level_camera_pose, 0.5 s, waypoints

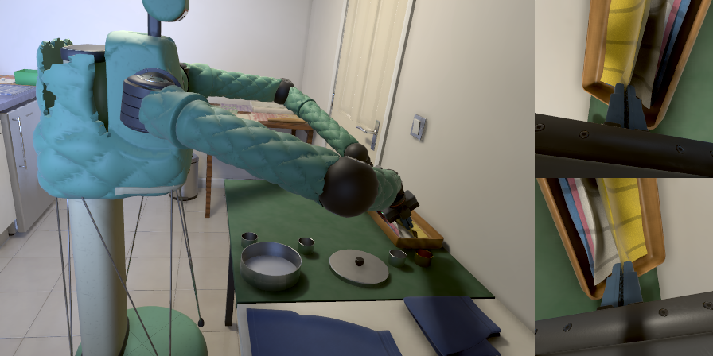R 534 573 1151, 58 78 23, 78 -61 11, 2. L 504 573 1366, 62 78 -6, -78 61 -11, 2. Base. Camera 646, 3 36 93, 100 -9 0
R633643538558578523578439511002 L626643591562578494422561489002 B500500500

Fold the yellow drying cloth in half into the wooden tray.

R627646537561576523576436511001 L620646591565576495424564490000
